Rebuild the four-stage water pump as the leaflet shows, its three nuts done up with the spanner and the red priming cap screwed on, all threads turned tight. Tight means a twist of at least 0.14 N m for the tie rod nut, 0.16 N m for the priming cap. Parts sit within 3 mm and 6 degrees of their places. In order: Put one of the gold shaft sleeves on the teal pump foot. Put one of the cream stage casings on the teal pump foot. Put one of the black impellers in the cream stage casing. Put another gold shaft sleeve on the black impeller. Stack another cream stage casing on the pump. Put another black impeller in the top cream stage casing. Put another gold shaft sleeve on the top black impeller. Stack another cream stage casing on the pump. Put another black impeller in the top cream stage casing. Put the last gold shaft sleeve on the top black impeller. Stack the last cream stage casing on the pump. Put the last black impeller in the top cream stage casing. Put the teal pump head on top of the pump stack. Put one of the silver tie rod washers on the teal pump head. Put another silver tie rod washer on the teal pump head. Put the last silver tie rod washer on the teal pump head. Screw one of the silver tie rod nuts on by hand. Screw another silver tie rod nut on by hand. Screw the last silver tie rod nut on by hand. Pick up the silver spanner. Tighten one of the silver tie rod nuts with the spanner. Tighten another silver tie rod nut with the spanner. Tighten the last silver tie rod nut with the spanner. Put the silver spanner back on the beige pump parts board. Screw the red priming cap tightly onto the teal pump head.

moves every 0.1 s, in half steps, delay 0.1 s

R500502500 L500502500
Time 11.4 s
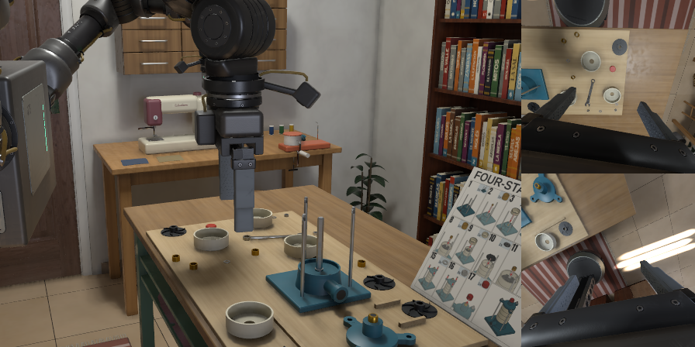C515 R492558417500600500521500402110e439481385 L469566622500600500479500598110e409490636

R500498500 L500498500
R500490500e496484503 L500490500e499482497
R500478500e496470503 L500478500e499470497
R498466499e497458501 L498464499e499456497
R498456499e496450505 L498456499e497450496
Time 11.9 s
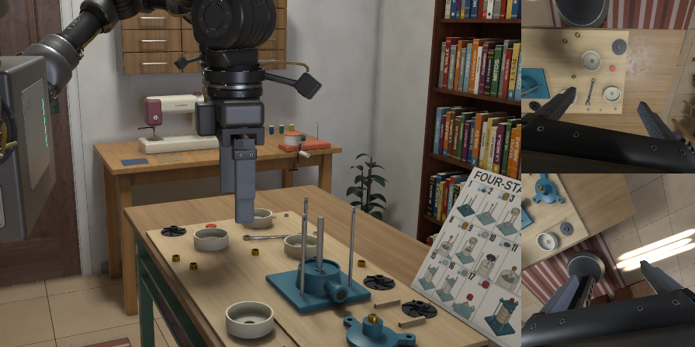C515 R493553417500600500521500402110e438477385 L469562622500600500479500598110e409486636

R499444502e494444508 L498444499e496444494
R499448502e495446506 L500450500e498448495
R500454500e496450505 L500456500e500450496
R500460500e496452503 L500460500e499452497
R500458500e496450503 L500458500e497450496
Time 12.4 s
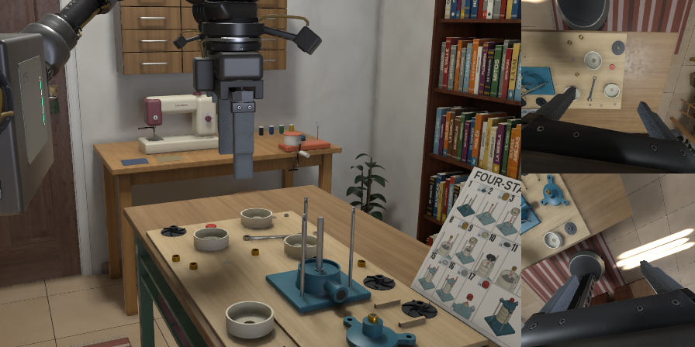C515 R492540417500600501521500402110e438465385 L469549622500600500479500598110e408474635

R500460500e498450504 L500458500e499450497
R498460499e498452504 L498460499e499450497
R500458500e496452503 L498458499e499450497
R500456500e496452503 L500458500e499452497
R500458500e496452503 L500458500e499452497
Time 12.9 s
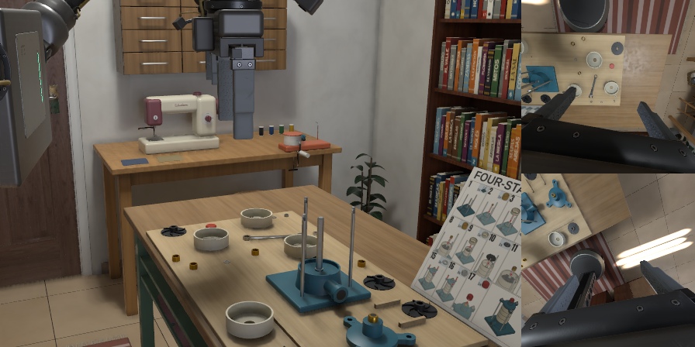C515 R492530417500600501521500402110e438456385 L468539622500600500479500598110e408465635

R500460500e496452503 L500460500e499452497
R500462500e498452504 L500460500e499452497
R500460500e498452504 L500460500e499452497
R500460500e496452503 L500460500e499452497
R500462500e497454501 L497462501e498452499
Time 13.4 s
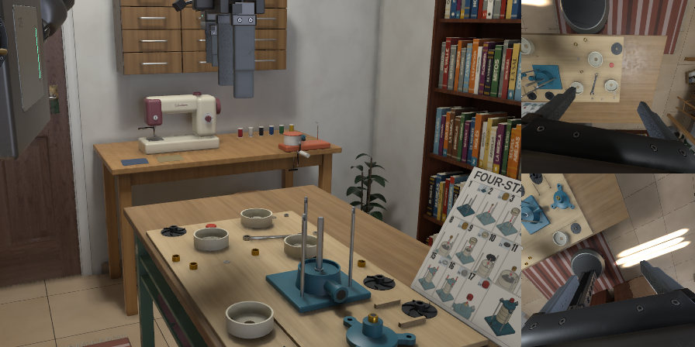C515 R493518417500600500521500402110e438443385 L469527622500600500479500598110e408452635

R498470499e501456498 L498470499e499456502
R497484501e501470498 L500484500e500470500
hold
R500502500
hold
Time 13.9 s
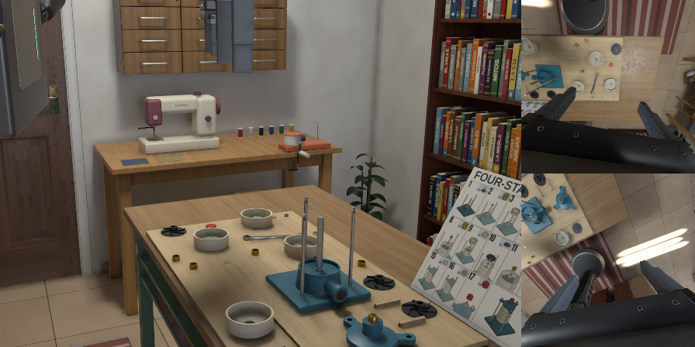C515 R492514417500600500521500402110e439437384 L468523622500600500479500598110e409447636

hold
L498500499
hold
B500500492
B500500476
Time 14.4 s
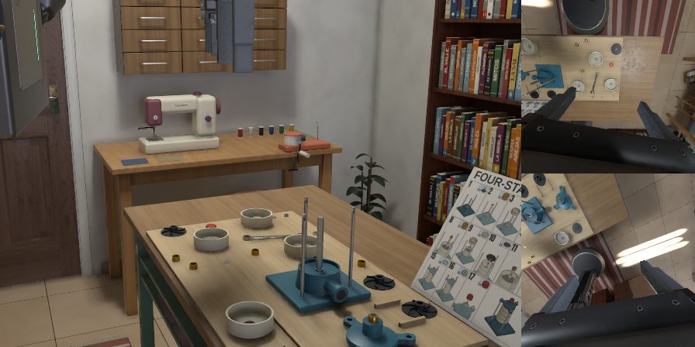C515 R492514416500600500520500402110e438437384 L469522621500600500480500598110e409447636

B500500457
R499504493 L503500493 B500500446
B500500445
B500500455
B500500473
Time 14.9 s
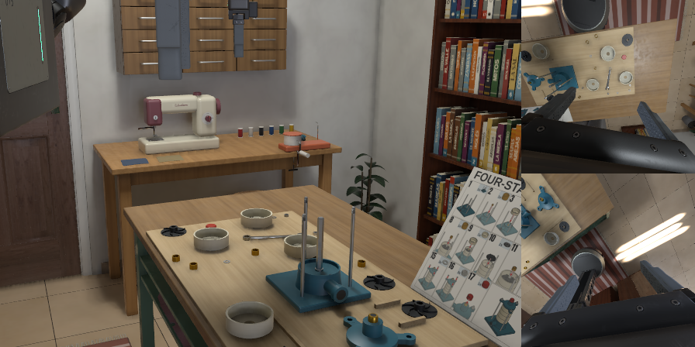C515 R477514397500600501505501400110e421437375 L487522603500600500496500600110e428446628

R500498508 B503500487
L497506514 B514500484
L502506511 B530499469
B544498453
L521506486 B551498445
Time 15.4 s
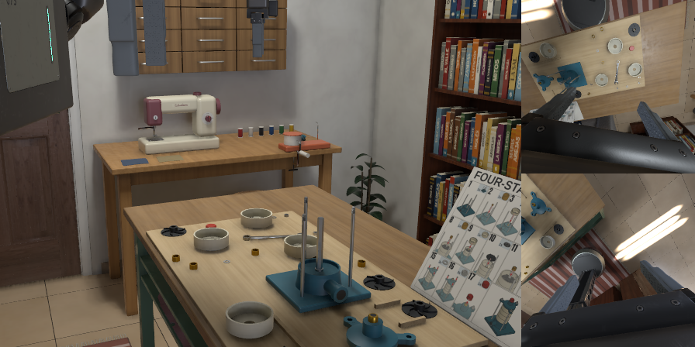C515 R472512389501600500495500400110e414437371 L502522593501600499505501600110e445447622

B550498447
B544498452
B532499465
B515500484
R476490516 L474496517
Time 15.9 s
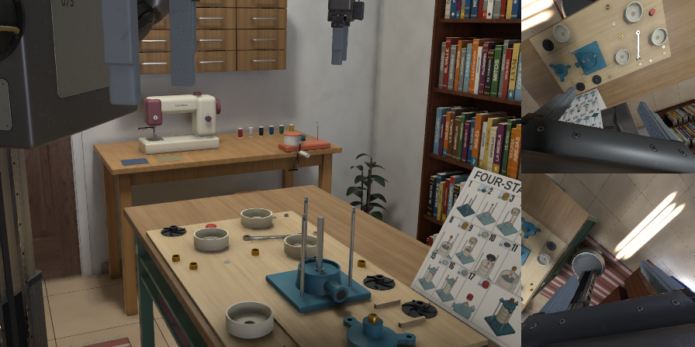C515 R480515368499600501479501402110e414437362 L542523564499600501521499598110e489446604

R478492516 L476496516
hold
hold
hold
hold
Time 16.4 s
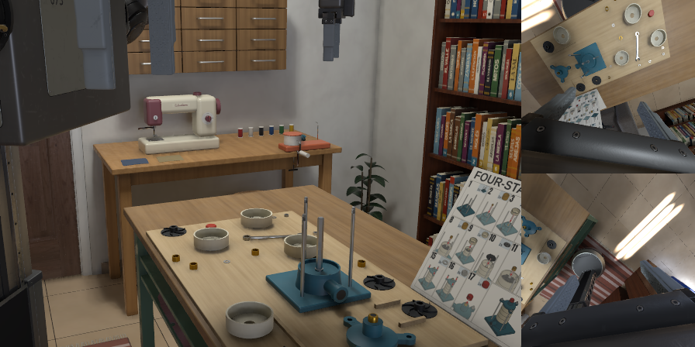C515 R475513370501600500479500402110e414437362 L538522567500600500521500598110e490447604

hold
R490496506
hold
hold
L500510500500508502460
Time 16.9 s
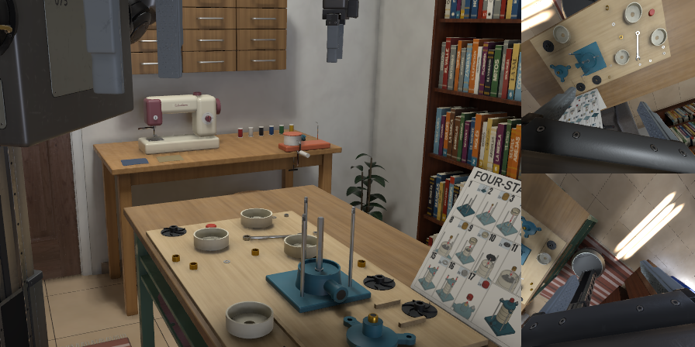C515 R476513370501600500479500402110e414437362 L538522567500600500521500598110e490447604

L502518500502516504460
L496528504502526506460
L488530508502534506460
L482534512502538506460
L482534514504540506460
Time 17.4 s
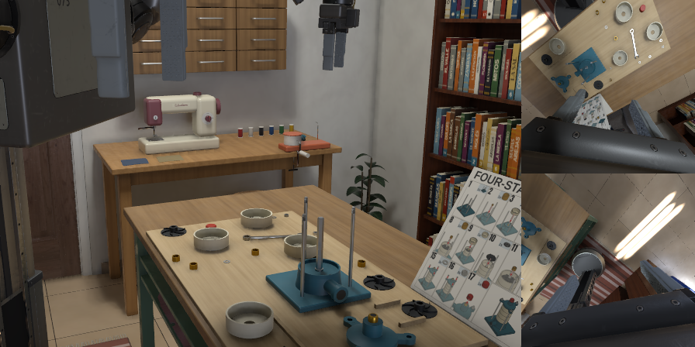C515 R477514369500600500479500402110e414437362 L537527567496600501540500592072e491448604

L486536512506540508463
L488536508506540508500
L488538508506540506500e504498490
L488538510506540506500
L486534510506540506500
